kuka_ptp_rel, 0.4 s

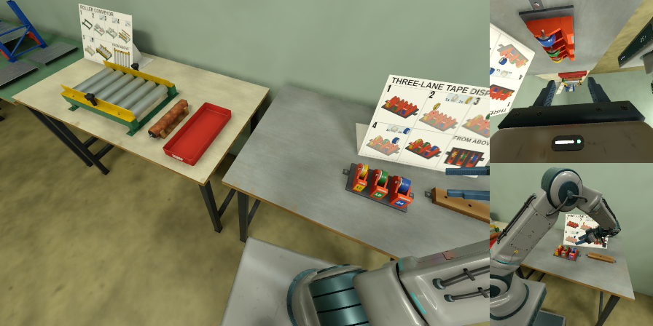R joints 61 39 12 89 32 94 41, 432 -269 184, 13 81 -57, -99 16 0, 64. Torso joints 513. Base. Camera -7 172 664, 56 18 -81, 31 -95 0

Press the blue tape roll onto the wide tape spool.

END
